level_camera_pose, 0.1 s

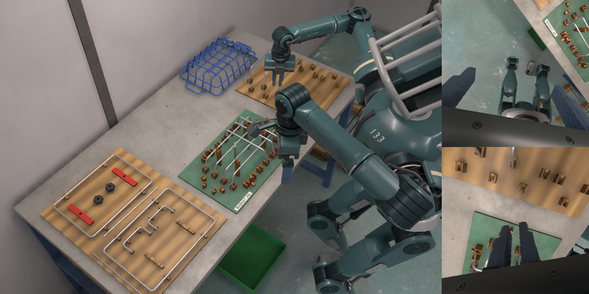R 186 1130 1269, -2 100 0, 100 2 -9, 13. L 135 861 676, 0 100 0, 3 0 100, 110. Base. Camera 1290, -2 77 64, 100 3 0
R546782567498600500600502491013 L534715419500600500503500600110 B500500500

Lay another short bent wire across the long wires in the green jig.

R550782577499600501597502474013
